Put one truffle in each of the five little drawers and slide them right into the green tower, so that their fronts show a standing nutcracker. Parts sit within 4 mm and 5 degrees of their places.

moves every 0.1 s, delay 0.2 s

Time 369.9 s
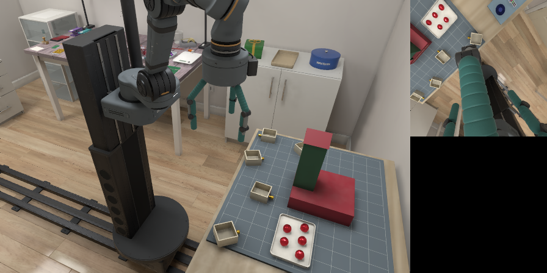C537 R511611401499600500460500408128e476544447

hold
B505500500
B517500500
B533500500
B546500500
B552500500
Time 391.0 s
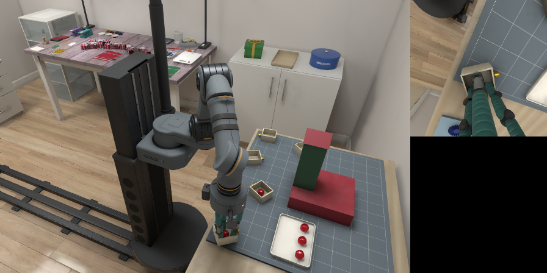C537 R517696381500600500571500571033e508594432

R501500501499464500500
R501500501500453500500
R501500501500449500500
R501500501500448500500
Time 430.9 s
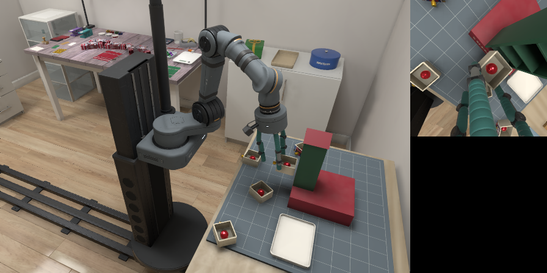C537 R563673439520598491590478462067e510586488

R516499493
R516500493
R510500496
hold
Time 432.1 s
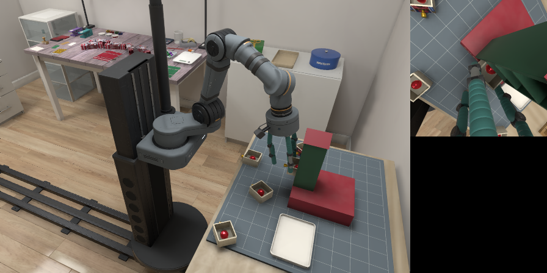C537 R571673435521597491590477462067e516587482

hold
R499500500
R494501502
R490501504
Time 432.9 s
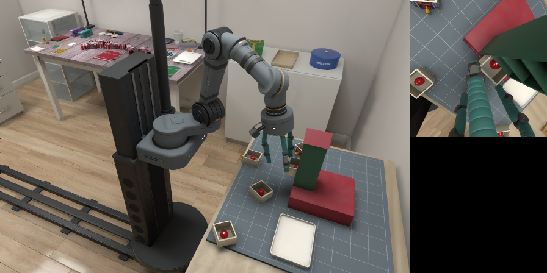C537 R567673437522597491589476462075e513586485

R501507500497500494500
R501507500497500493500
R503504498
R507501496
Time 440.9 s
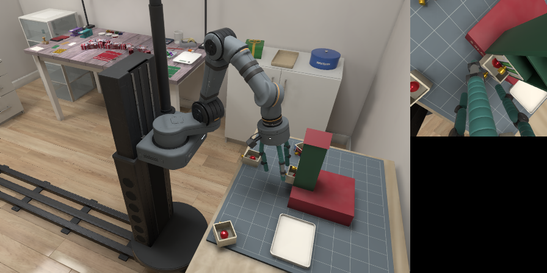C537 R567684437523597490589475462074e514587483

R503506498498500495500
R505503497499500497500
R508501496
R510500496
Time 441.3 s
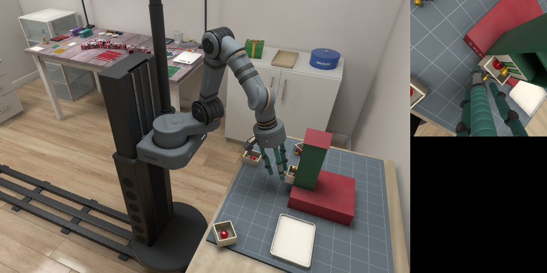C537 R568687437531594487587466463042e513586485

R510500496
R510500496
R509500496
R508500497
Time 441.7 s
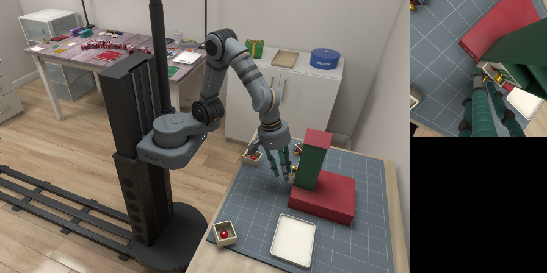C537 R572687435531594487587466463036e515587483

R506499498
R504499498
R502500499
hold
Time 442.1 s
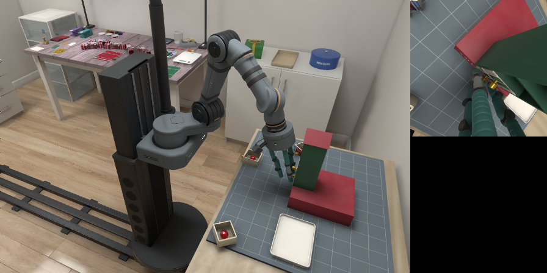C537 R575687434531594487587466463036e517587481

hold
hold
R492500503
R483499508
R471496519500501501500
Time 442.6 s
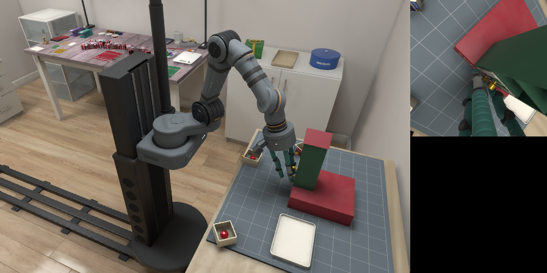C537 R575687434531594487587466463035e517588481

R463495530501501502540
R461495541501502503540
R463496548502504504540e472499548
R464496552503504506537e473500550
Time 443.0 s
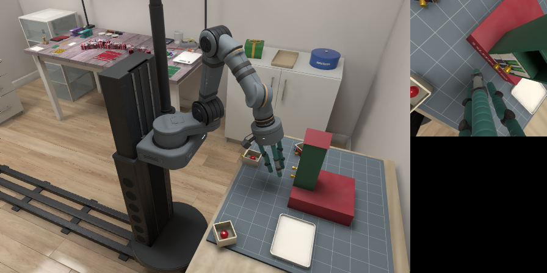C537 R564685441531594487586467462037e509585490

R464497554503504506500e470501545
R467500549502504506500e469500537
R472504542502504505500e472501528
R482509528502503504500e484501513
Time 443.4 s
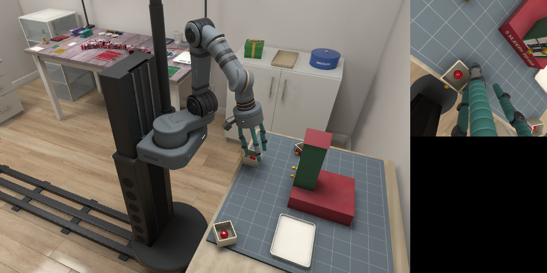C537 R548683463525596488586472457069e495585511

R491512514e497499501
R498509504e502499496
Re502500497
hold
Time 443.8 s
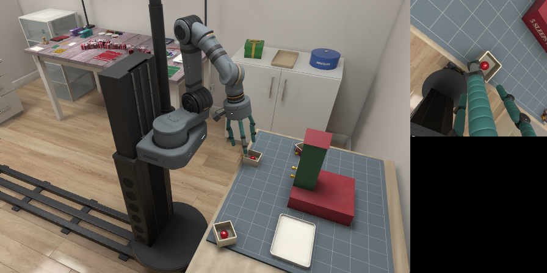C537 R540687475520597489585477453080e487586518

hold
R499506499500499500500
R499512498500497501500
R499517499
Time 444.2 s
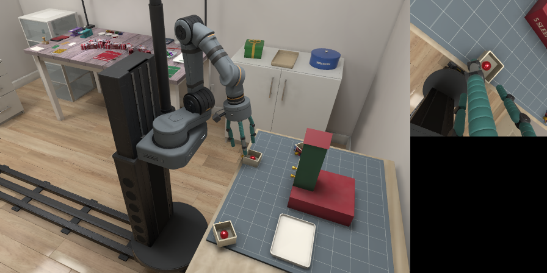C537 R540687476520597489585477453080e488585518

R500519500500499500500
R500516500
R499510500
R499505499
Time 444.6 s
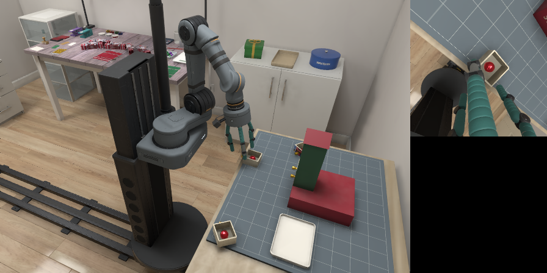C537 R540694475519598490587478455080e492585514

hold
hold
R500500501500500500486
hold
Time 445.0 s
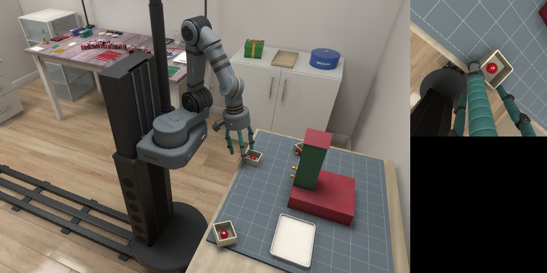C537 R540697475520598490587478455080e494585512

R500500500
hold
R500499500
R500493500
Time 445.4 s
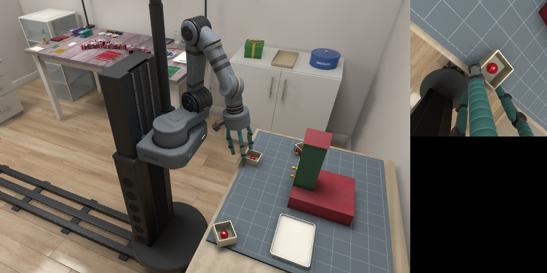C537 R540697475520597490587478455069e494585512

R500485499
R502474496500499500500
R504464491
R507459483500499500500e494500502
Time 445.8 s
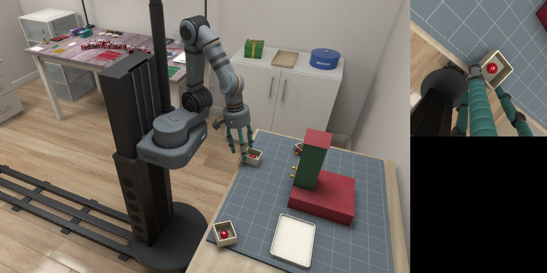C537 R540694475520597490587478455067e492585514

R510458477500498500500e502499494
R510458473500498500500
R514458468500498500500
R516458466500498500500
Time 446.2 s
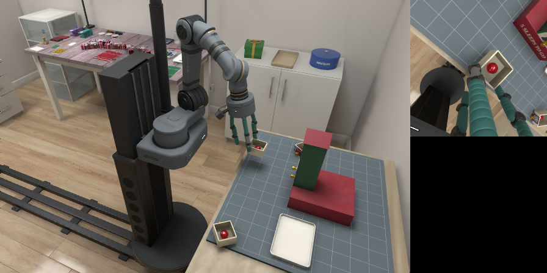C537 R542677469520598490588478457067e489585516

R515459466500498500500
R516461467500498499500
R518464468500498499500
R522470470
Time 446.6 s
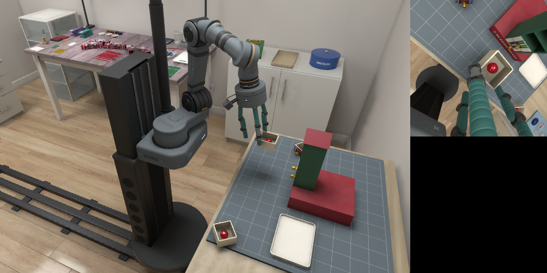C537 R548659455520598491589478459067e497585508

R524477474500498500500
R521487481
R516495489
R509499496
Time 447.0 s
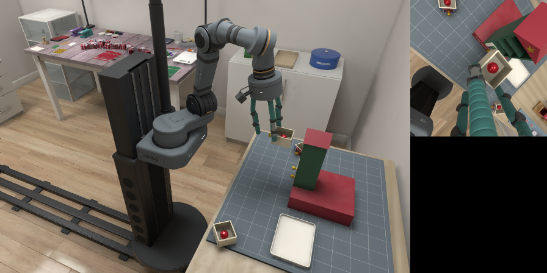C537 R557645443520598492590479461067e508586495

hold
R501500500499500499500
hold
hold
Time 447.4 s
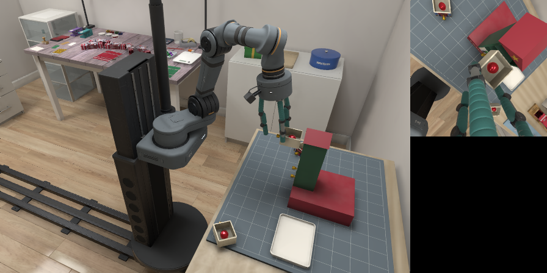C537 R561644440520598492590478462067e511587491

hold
R501500498
R502499498500501500500
R503500498
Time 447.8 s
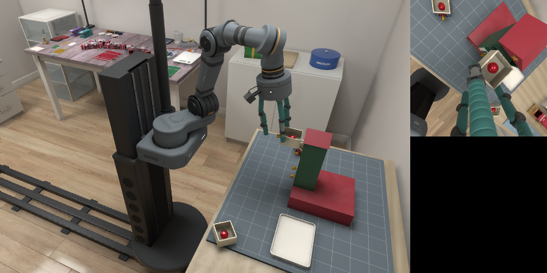C537 R561644440520597491590478462067e511587491

R504500498
R506500497
R508500497
R512500495
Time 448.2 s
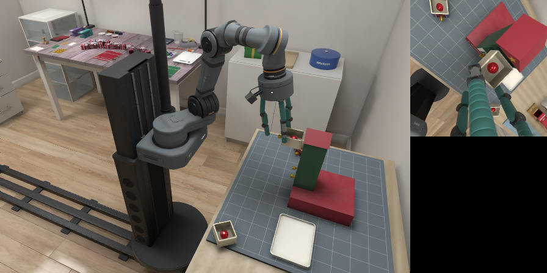C537 R562644439520598491589478461067e512587490

R514500494
R516500492
R516500493
R510500496500500499500
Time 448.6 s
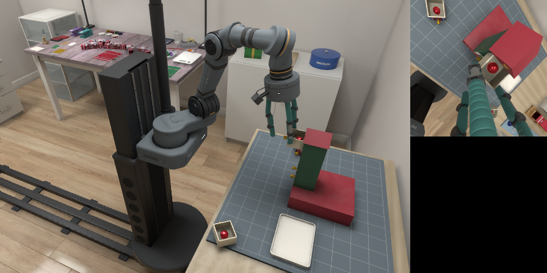C537 R567644437520598491590478461067e515588487

hold
hold
hold
hold
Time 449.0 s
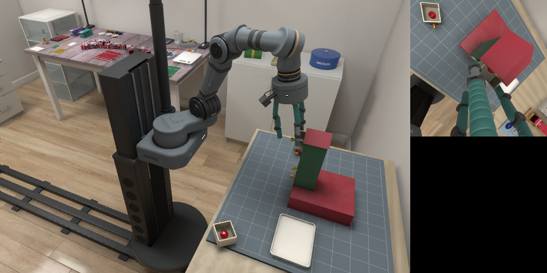C537 R571644435520598491589478461067e519589484

R501500500500500500507
R500500500
hold
hold
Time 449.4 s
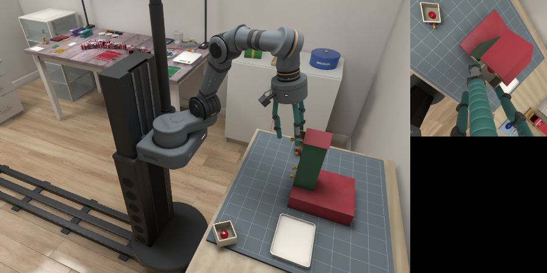C537 R571644435521597491589478461069e518589484

hold
R495500502
R490500505
R488500506500500499500
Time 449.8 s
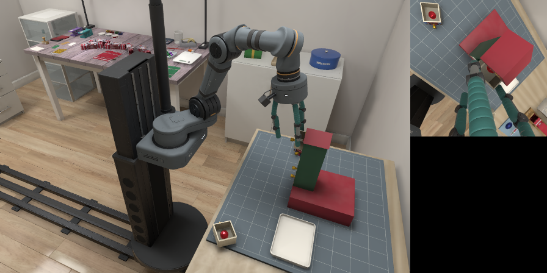C537 R571644435521597491589478461074e518589484

R489500505499500498461
R494501502498500497500
R499502501498500496500
R502503500498500494500
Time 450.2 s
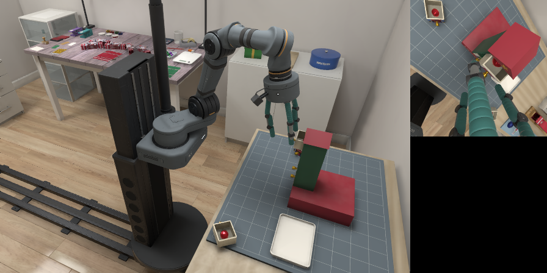C537 R567644437523597490589475462072e514588488

R503502499497500494500
R504501498498500496500
R507500497
R509500495
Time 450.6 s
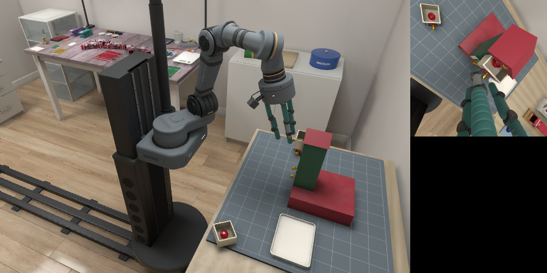C537 R567645437531594487587467463039e510587492

R510500495
R510501496
R510500497
R509500496
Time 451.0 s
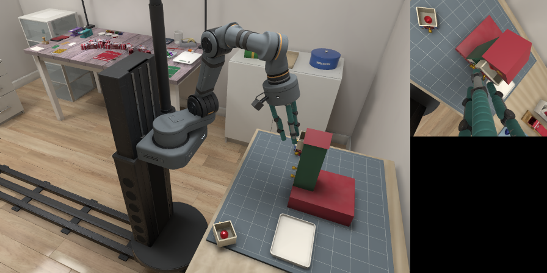C537 R571645435531594487586466463035e512587490

R508500496
R505500497
R503500499
R502500500
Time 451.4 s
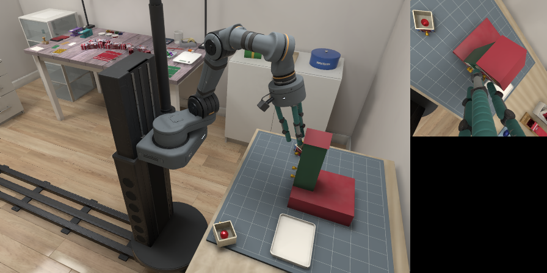C537 R575645434531594487586466463036e515588488

hold
hold
hold
hold
R493499503
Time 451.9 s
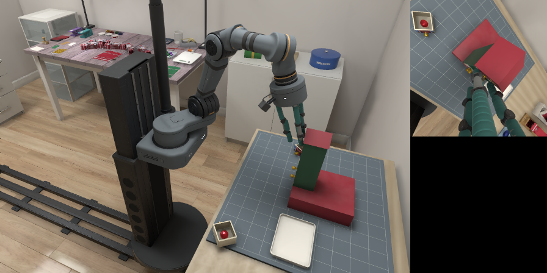C537 R575645434531594487586466463036e515588487

R485499507
R480501513500499500500
R480506520500496501540
R492517528499491503540
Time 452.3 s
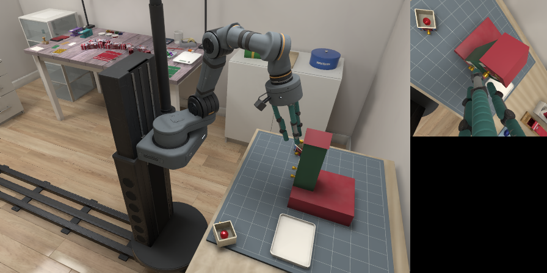C537 R571645436531594487586466463035e513588490

R507527535499487504540
R520534539500483505537
R526537539500480505500
R530537539500478505500
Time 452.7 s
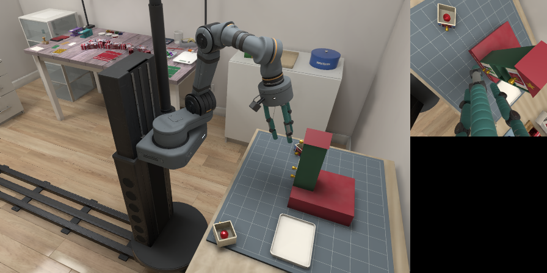C537 R570654448530595490592469477055e507586498

R532535539500476504500e523512499
R534534538501474503500
R534534536501474502500
R532533530501476501500
